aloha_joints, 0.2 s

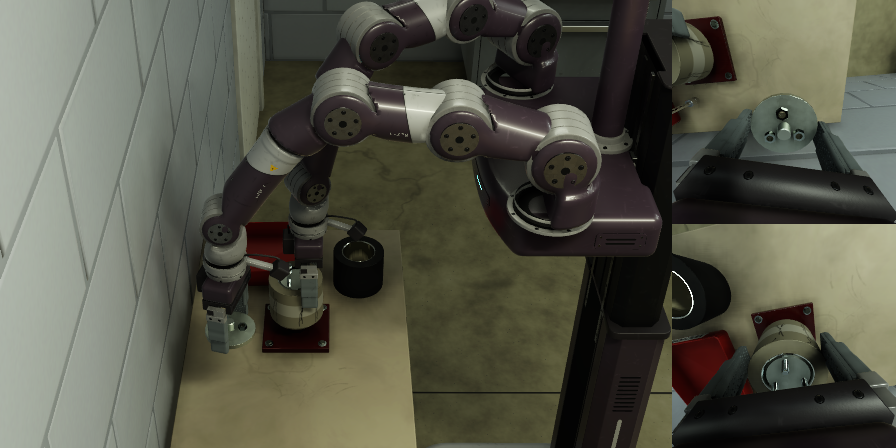R joints -28 64 18 80 0 18 27, 434 10 119, -1 0 -100, -1 100 0, 93. L joints 0 73 -2 75 0 34 -15, 562 185 173, 1 0 -100, 26 97 0, 83. Torso joints 909. Base. Camera 385 1449 1367, 0 -79 -61, -100 0 0
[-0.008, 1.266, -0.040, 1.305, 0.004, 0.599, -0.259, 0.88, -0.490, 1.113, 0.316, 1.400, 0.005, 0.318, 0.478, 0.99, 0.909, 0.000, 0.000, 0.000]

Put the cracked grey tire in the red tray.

[-0.008, 1.261, -0.038, 1.312, 0.003, 0.594, -0.259, 0.78, -0.491, 1.075, 0.319, 1.429, -0.001, 0.319, 0.485, 0.57, 0.910, 0.000, 0.000, 0.000]
